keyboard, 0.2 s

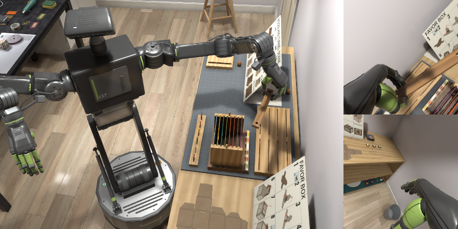R -531 949 694, 0 100 0, 40 0 -92, 96, tips 15 -12 123, 21 106 124, 4 106 125, -13 107 122, -28 104 102. L 315 991 982, -21 98 3, -87 -20 45, 21, tips 15 -28 124, 23 -64 125, 7 -64 125, -10 -43 56, -22 -42 51. Base. Camera 1332, -5 74 67, 100 7 0

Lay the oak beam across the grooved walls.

R> a1 L> a46 w15 q5 l3 x15 thumb 1 -1 -1
